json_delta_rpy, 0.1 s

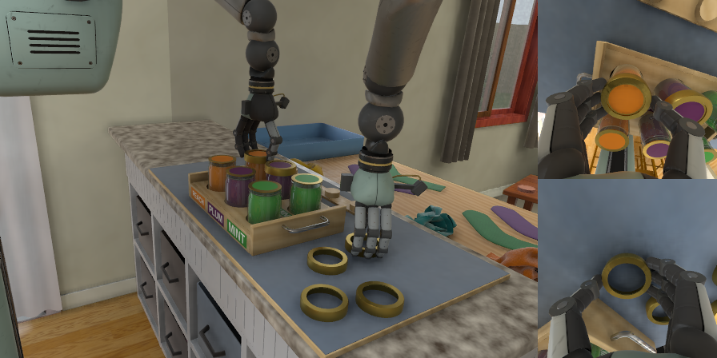R 529 -255 31, 0 0 -100, -59 -81 0, 66, tips 0 -43 145, 23 34 146, 0 40 147, -23 34 146. L 492 79 123, 0 1 -100, 17 -99 -1, 65, tips 0 40 144, 23 -37 146, 0 -43 146, -23 -35 146. Camera -21 -736 399, 52 78 -34, 84 -54 4

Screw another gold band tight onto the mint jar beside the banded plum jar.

{"right": {"grip": 0.40}, "left": {"position": {"x": -0.7, "y": 0.8, "z": 0.2}, "rotation": {"roll": -0.3, "pitch": 0.1, "yaw": -11.1}, "grip": 0.40, "middle": {"middle_x": 0.0, "middle_y": -1.1, "middle_z": 0.7}}}
